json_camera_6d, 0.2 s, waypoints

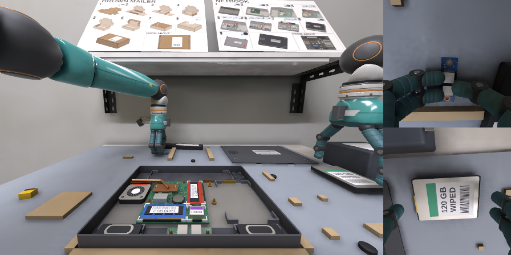R 362 83 297, 0 99 14, 0 14 -99, 114, tips 0 -66 145, 12 65 147, -12 65 147. L -121 96 494, 0 99 14, 7 -14 99, 7, tips 0 14 129, 12 -11 130, -12 -10 130. Base. Head 0 8. Camera 977, 0 -99 -14
{"right": {"position": [0.362, 0.083, 0.297], "rotation": [1.000, 0.002, -0.003, -0.003, 0.135, -0.991], "gripper": 0.114, "thumb": [0.000, -0.066, 0.145], "index": [0.012, 0.065, 0.147], "middle": [-0.012, 0.065, 0.147]}, "left": {"position": [-0.121, 0.096, 0.494], "rotation": [-0.998, -0.006, 0.070, 0.070, -0.140, 0.988], "gripper": 0.007, "thumb": [0.000, 0.014, 0.129], "index": [0.012, -0.011, 0.130], "middle": [-0.012, -0.010, 0.130]}, "base": [0.000, 0.000, 0.000], "head": [-0.002, 0.138]}

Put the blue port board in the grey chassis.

{"right": {"position": [0.361, 0.083, 0.298], "rotation": [1.000, 0.002, -0.003, -0.003, 0.135, -0.991], "gripper": 0.114, "thumb": [0.000, -0.066, 0.145], "index": [0.012, 0.065, 0.147], "middle": [-0.012, 0.065, 0.147]}, "left": {"position": [-0.121, 0.090, 0.494], "rotation": [-0.998, -0.006, 0.070, 0.070, -0.140, 0.988], "gripper": 0.000, "thumb": [0.000, 0.011, 0.128], "index": [0.012, -0.009, 0.130], "middle": [-0.012, -0.008, 0.129]}, "base": [0.000, 0.000, 0.000], "head": [-0.001, 0.139]}
